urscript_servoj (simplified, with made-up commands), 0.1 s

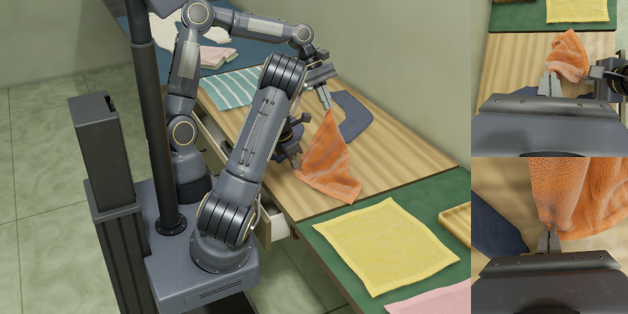R joints -43 48 6 104 -54 45 88, 404 80 154, 35 -6 -94, -1 -100 6, 3. L joints 13 26 27 87 2 58 -85, 520 99 328, 15 -57 -81, -98 -1 -18, 2. Torso joints 419. Base. Camera -197 -929 1032, 30 75 -59, 92 -39 -4
right: servoj([-0.7576, 0.8345, 0.1045, 1.8201, -0.9372, 0.7897, 1.5437])
right: rq_move(249)
left: servoj([0.2328, 0.4493, 0.4761, 1.5217, 0.0364, 1.0141, -1.4808])
left: rq_move(250)
set_torso([0.419])
set_base([0.000, 0.000, 0.0000])

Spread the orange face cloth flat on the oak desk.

right: servoj([-0.7519, 0.8198, 0.1104, 1.8232, -0.9269, 0.7968, 1.5289])
right: rq_move(253)
left: servoj([0.2294, 0.4496, 0.4756, 1.5126, 0.0359, 1.0225, -1.4747])
left: rq_move(255)
set_base([0.000, 0.000, -0.0004])
